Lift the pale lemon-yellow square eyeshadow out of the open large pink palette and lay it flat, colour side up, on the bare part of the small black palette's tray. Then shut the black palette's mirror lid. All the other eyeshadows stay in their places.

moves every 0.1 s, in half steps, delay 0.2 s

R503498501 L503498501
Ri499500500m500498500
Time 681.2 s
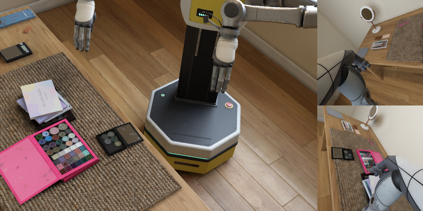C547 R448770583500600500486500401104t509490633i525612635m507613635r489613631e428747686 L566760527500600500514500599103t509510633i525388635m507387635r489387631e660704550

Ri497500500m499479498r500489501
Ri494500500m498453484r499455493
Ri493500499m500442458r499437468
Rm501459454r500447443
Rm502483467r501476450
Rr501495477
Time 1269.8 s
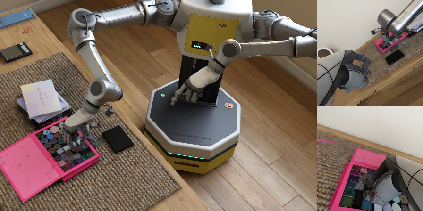C547 R446823491505596472409492459001t516538634i517563636m507547581r489543571e440768602 L545786522487599490577517561000t527415602i531381631m506456571r490459563e661736555

hold
hold
R501498502
hold
hold
R503498503
hold
hold
R501498502
hold
hold
hold
R503498501
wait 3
R501498502
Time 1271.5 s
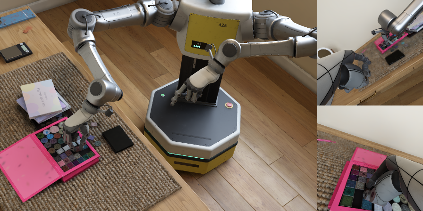C547 R446823491505596472409493459001t516538634i517563636m507547581r489543571e440768602 L545786522487599490577517561000t527415602i531381631m506456571r490459563e661736555

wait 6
R500498500
hold
hold
hold
hold
R500496500
hold
hold
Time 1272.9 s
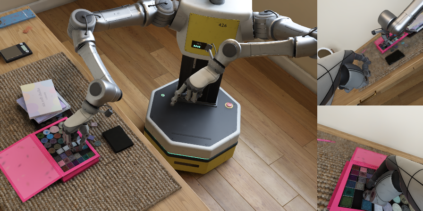C547 R446824491505596472409493459001t516538634i517563636m507547581r489543571e440769602 L546786522487599490577517561000t527415602i531381631m506456571r490459563e661736555

hold
hold
R501498502
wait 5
R502496504
R502496506
R502498506
R500498506
hold
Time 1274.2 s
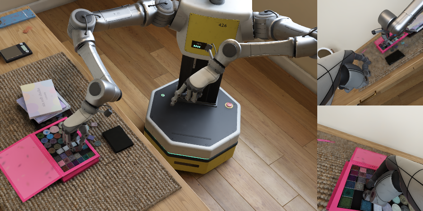C547 R446823491505596472409493459002t516537634i517563636m507547581r489543571e440769602 L545786522487599490577517561000t527415602i531381631m506456571r490459563e661736555

R500496506
R500496506
R499498507
R500498506
R500496506
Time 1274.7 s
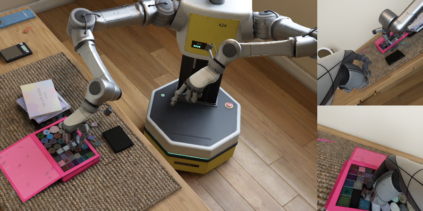C547 R445823492505596472409493459002t516537634i517563635m507547581r489543571e439768603 L545786522487599490577517561000t527415602i531381631m506456571r490459563e661736555

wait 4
R501498502
hold
hold
R500498500
hold
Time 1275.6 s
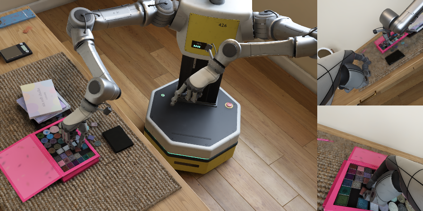C547 R445823493505596472409493459002t516537634i517563636m507547581r489543571e439768604 L545786522487599490577517561000t527415602i531381631m506456571r490459563e661736555

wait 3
Rt500501500
R500496500
hold
hold
R501498502
hold
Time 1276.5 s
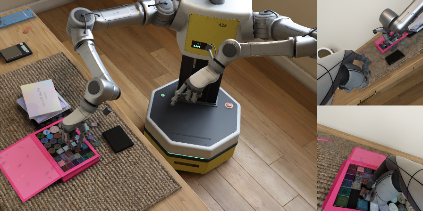C547 R444824492505596472409493459001t516538635i517563636m507547581r489543571e439768604 L546786522487599490577517561000t527415602i531381631m506456571r490459563e661736555

hold
hold
R500498500
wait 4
Rt500500499
R500498500
hold
hold
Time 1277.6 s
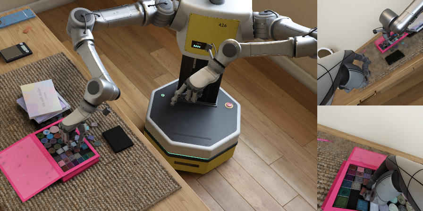C547 R444824492505596472409493459001t516538634i517563636m507547581r489543571e439769603 L546786522487599490577517561000t527415602i531381631m506456571r490459563e661736555

R503496501
Rt500500501
hold
R503496503
hold
R503496503501492502500e501492502
R502496504501482502500
R502496504500476500500
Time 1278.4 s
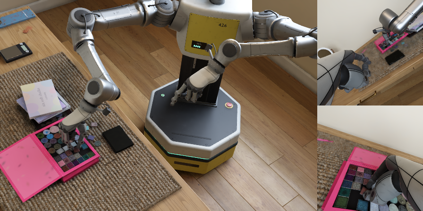C547 R444824492505596472410492457001t516538635i517563636m507547581r489543571e439768604 L545786522487599490577517561000t527415602i531381631m506456571r490459563e661736555

R501498502499476498500
R501498502500480500500
R503496501500486500500
R503496501500492500500
hold
